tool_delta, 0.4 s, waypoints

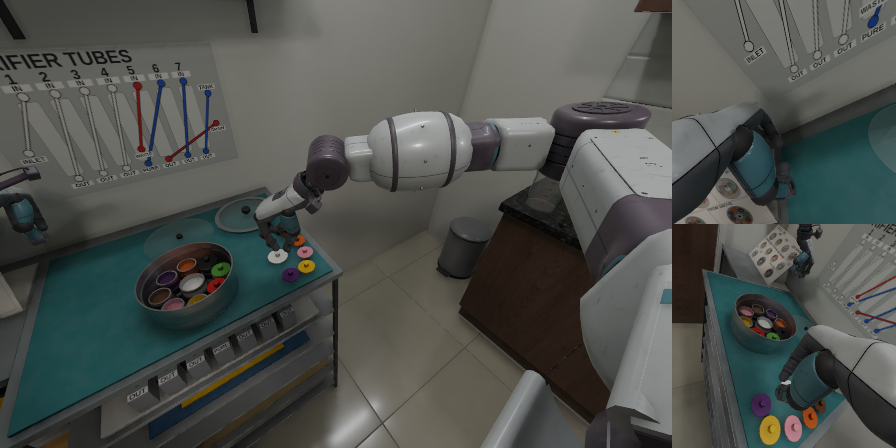R -136 442 474, -1 100 -1, -98 -1 21, 0, tips 21 44 153, 24 72 155, 9 54 93. L -722 420 486, 0 100 0, 69 0 -72, 15, tips 24 -33 133, 26 -83 135, 8 -54 93. Base. Camera 1418, 0 62 78, 100 0 0

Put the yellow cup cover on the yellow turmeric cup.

R458456544501499527504t500496500i500503500m500500500 L500499500500500500499t500500500i500500500m500500500 B500500500
